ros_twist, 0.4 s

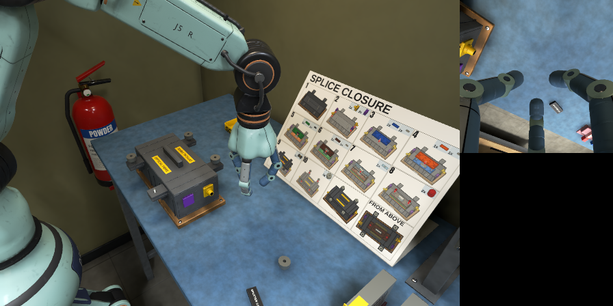R 427 -237 149, 0 0 -100, 9 -100 0, 34, tips 0 -25 147, 21 13 146, -21 13 147. Base. Camera 121 -600 581, 46 66 -60, 81 -59 -2

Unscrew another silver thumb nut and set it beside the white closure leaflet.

twist: {linear: {x: 0.016, y: 0.207, z: 0.000}, angular: {x: -0.02, y: 0.00, z: -2.03}}
gripper: {position: 0.034}
thumb: {thumb_x: 0.000, thumb_y: 0.000, thumb_z: 0.000}
index: {index_x: 0.000, index_y: 0.000, index_z: 0.000}
middle: {middle_x: 0.000, middle_y: 0.000, middle_z: 0.000}
cmd_vel: {linear: {x: 0.000, y: 0.000}, angular: {z: 0.000}}
